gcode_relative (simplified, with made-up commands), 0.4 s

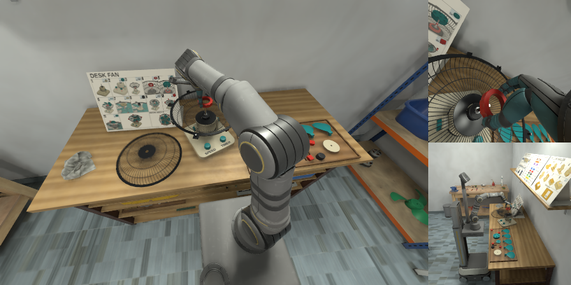R 524 112 234, 0 0 -100, 86 -50 0, 55, tips 13 4 104, 17 72 105, 4 73 105. Base. Head -9 53. Camera 13 148 607, 60 -9 -79, -15 -99 0

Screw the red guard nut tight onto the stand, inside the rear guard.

G91 G1 X1.8 Y0.7 Z-17.1 A0.1 B0.7 C0.0 S40.7
